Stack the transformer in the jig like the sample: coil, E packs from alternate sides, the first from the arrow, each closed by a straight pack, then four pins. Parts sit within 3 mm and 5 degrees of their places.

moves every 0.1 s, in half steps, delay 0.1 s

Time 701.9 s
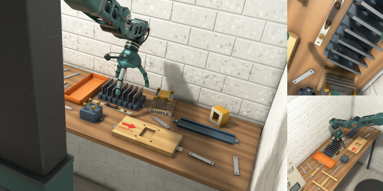C531 R494670550500600500543500590148t500416653i573542653m427542653e480587509

hold
R498498504504494504500t500506500i495497500m505497500
R491498511509484509500t500512500i490494500m510494500
R484496520514470516500t500511500i490494500m510494500
R475492525520456522500t500508500i491495500m509495500
R469486529525446525500t500506500i491495500m509495500
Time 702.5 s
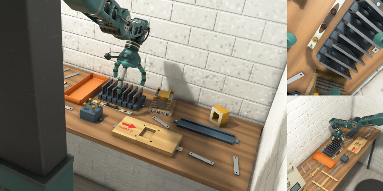C531 R490669554488599508524495597125t500429653i561535653m439535653e479588508

R463484526527440527500t500505500i491495500m509495500
R457482521527434527500t500506500i497498500m503498500
R456480517527430527500t500507500i497498500m503498500
R455482509527430525500t500498500i497498500m503498500
R457482503528430523500t500506500i484491499m516491499
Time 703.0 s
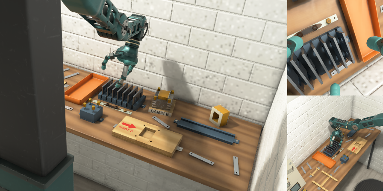C531 R479664559457589515471470591107t500437653i553530653m447530653e477592506

R458482495528428521500t500502500i499499500m501499500
R459482491526426517500i502501500m498501500
R461486486525426513500t500501500i506504500m494504500
R464490482525426511500
R466492478525426509500
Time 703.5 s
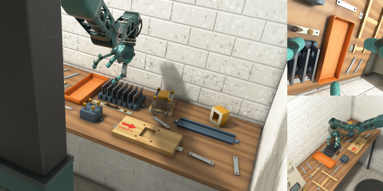C531 R467659556439579497427445540101t500440653i551529653m449529653e472598502

R468494478524426505500
R470498477524426501500
R470500477524424499500
R474502477527426495500
R474504479527426493500
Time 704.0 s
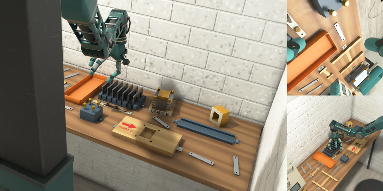C531 R460659549449583477421444474102t500441653i551529653m449529653e465606494

R474504481529428489500
R472502485530428487500
R469498489532432483500
R465494490536434482500
R463488492536440482500
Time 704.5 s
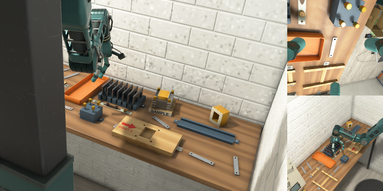C531 R452659546478595480450471418102t500441653i551529653m449529653e456615481

R463484492534446484500
R466482494530458487500
R474486495523472492500
R484490498513484495500
hold
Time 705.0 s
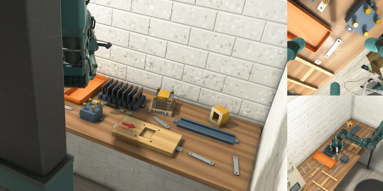C531 R446656545491599495474492404102t500441653i551529653m449529653e452620470

hold
hold
hold
hold
B501500495
B503500487
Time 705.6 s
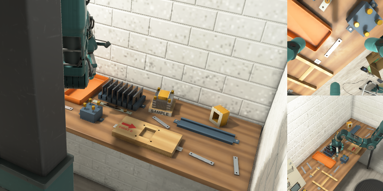C531 R446656545491599495474492404102t500441653i551529653m449529653e452620470

B505500477
B507500468
B509500459
R502500500 B511500451
R502500500 B513499444
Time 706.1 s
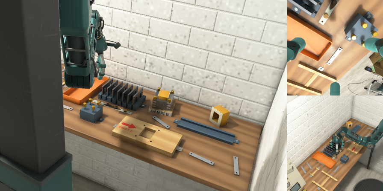C531 R463656548490599496463492408102t500441653i551529653m449529653e460620472

B514499437
R502500500 B516499431
B517499427
R502500498 B518499423
B518499419
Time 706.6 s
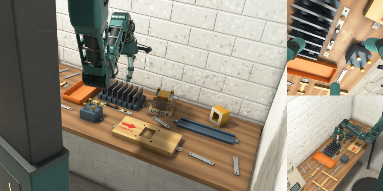C531 R494656547489599498443492418102t500441653i551529653m449529653e476620474

B518498416
B519498414
B519498414
B519498416
R502500500 B519498418
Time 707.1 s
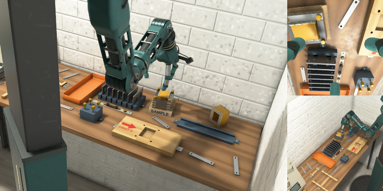C531 R539656533489599502419492442102t500441653i551529653m449529653e495620471

B519498420
B517498424
B516499428
B515499434
B514499439
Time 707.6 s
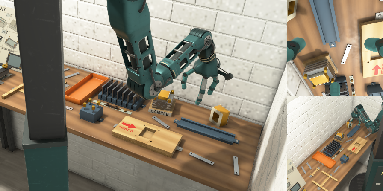C531 R570656511490599505406492466102t500441653i551529653m449529653e511620463

B512499446
R498500502 B510499454
B508499462
B507499470
B505499480
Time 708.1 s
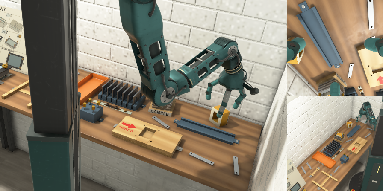C531 R585656495491599506402492482102t500441653i551529653m449529653e519620457

B503499488
R500500502
hold
hold
hold
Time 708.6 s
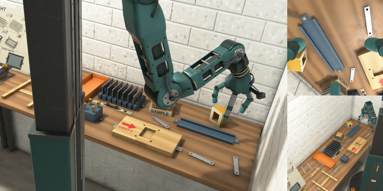C531 R586656493491599506402492484102t500441653i551529653m449529653e520620456

R500500500
hold
hold
R502492518498494498500 B500500500
R506488541494488497500
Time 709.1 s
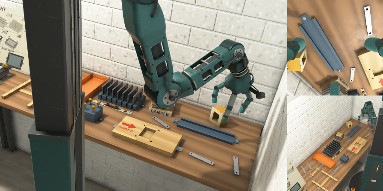C531 R586656493491599506402492483102t500441653i551529653m449529653e520620457

R512500570489480495500
R516522592487472490500
R518540609485468488500
R517550615485466486500
R514554606487468487500
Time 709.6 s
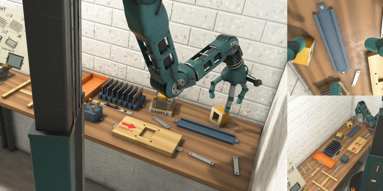C531 R590660514498600494407496462102t500441653i551529653m449529653e527614471

R512554588489472487500
R507550559493480491500
R504542535499488494500
R502524514500494496500
R502508504
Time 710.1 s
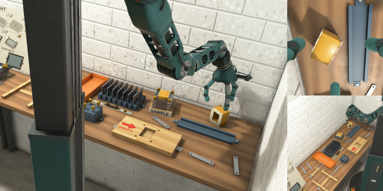C531 R593673532508599486416500445102t500441653i551529653m449529653e530608480

hold
hold
Rt500498500i491495500m509495500
Ri486492500m514492500
Ri487493500m513493500
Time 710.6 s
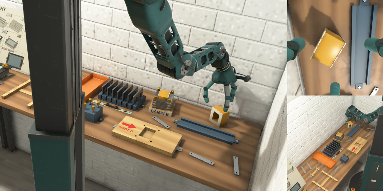C531 R593673532509599487416500445095t500440653i547527653m453527653e529608480

Ri489493500m511493500
Ri490494500m510494500
Ri492495500m508495500
hold
hold
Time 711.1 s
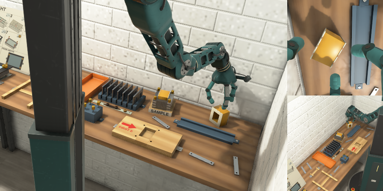C531 R593673532509599487416500445071t500439653i530517653m470517653e529608480

hold
hold
R494512497
R489526493
R489534493
R494534497
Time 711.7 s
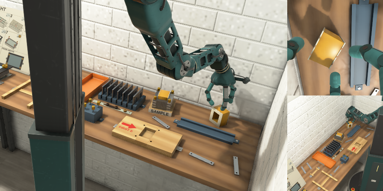C531 R591676531509599487416500445069t500439653i529517653m471517653e528609479

R498532502
R500528502
R500518500
hold
hold
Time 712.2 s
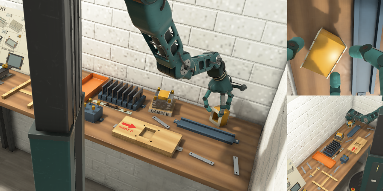C531 R591683531509599487416500445069t500439653i529517653m471517653e529608481

hold
Rt500513500i492495500m508495500
Ri494496502m506496502
Rt500510499i494496501m506496501
Rt500505499i494496501m506496501
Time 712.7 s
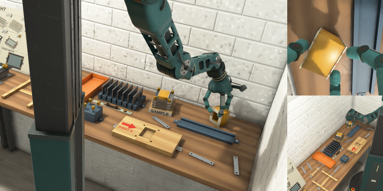C531 R591683531509599487416500445052t500449653i523513654m477513654e529608480

Rt500506499i493496500m507496500
Rt500506499i492495500m508495500
Rt500507499i492495500m508496500
Rt500508499i491495499m508495499
Rt500510499i490494497m509494497
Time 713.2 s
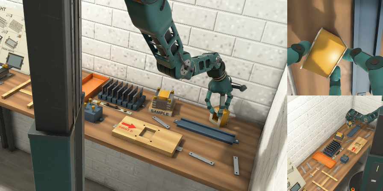C531 R591683531509599487416500445042t500450652i516509656m484509656e529608481

Rt500511499i492495497m508495497
Rt500513499i495496498m506496498
Rt500515498i496496498m504496498
Rt500503500i493496497m507496497
Rt500505499i488493494m512493494
Rt500507499
